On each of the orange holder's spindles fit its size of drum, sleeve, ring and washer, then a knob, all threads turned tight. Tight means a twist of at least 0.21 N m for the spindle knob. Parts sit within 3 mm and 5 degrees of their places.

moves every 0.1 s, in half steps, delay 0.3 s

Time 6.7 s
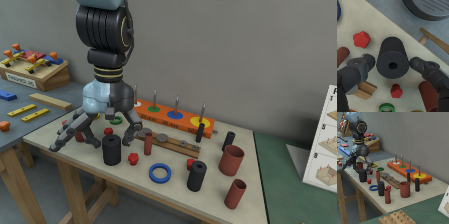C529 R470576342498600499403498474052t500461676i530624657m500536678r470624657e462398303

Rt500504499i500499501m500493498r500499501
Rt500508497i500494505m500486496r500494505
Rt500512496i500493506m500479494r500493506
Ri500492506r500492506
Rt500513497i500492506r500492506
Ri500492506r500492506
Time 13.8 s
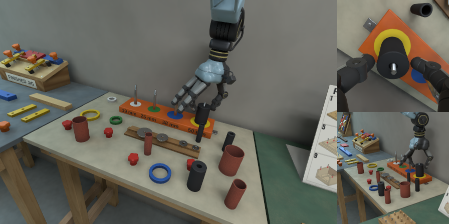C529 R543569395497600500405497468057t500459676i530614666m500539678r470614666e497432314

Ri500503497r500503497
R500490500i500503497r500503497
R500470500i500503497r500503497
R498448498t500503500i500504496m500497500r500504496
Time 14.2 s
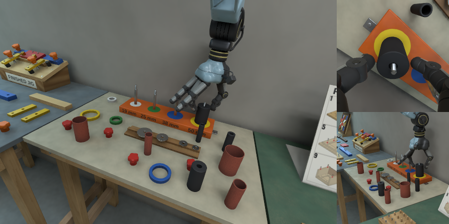C529 R543569395497600500405497468057t500459676i530621660m500539678r470621660e497432314

R498434496t500505500m500495500
R495442477500498502500i500505495r500505495
R490462450i500504496m500495499r500504496
R484486417t500501500i500505496m500499500r500505496
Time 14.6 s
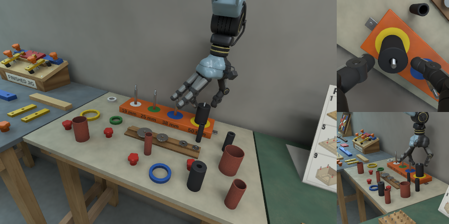C529 R543564395498600500405498468056t500459676i530619662m500539678r470619662e496429312

R478500399500498500500t500503499m500495499
R475510388t500502500i500503497m500497500r500503497
R475516386498498500500t500499500i500504496m500501500r500504496
R477518387498498502500t500495501m500506501
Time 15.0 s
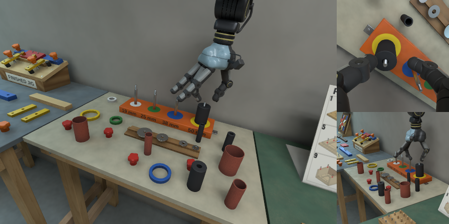C529 R542556388497600500406497467047t500463676i530619662m500534678r470619662e493421304

R475520386t500494500m500508500
R475522386500498502500t500501500m500501500
R475524386498496500500t500502500m500498500
R477524390t500503500
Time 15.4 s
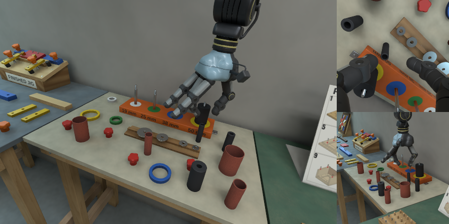C529 R536558363498600500406498465047t500463676i530620661m500533678r470620661e489412292

R478522395498498502500
R483520409
R486516430
R489510456500498500500
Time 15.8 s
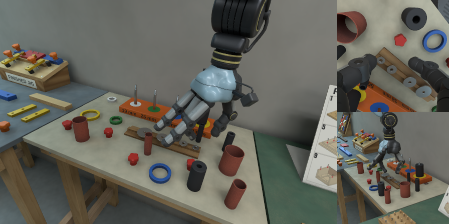C529 R531563341498600499407498463049t500463676i530621661m500535678r470621661e485406281

hold
hold
hold
hold
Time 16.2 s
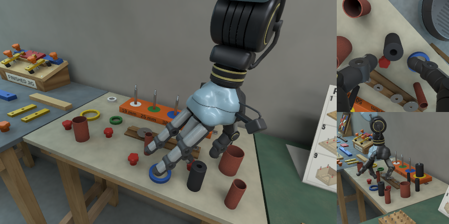C529 R528566326497600499407497462048t500463676i530621661m500534678r470621661e484404274

R500520500
R500534500498502500500
R502526502
R502504502
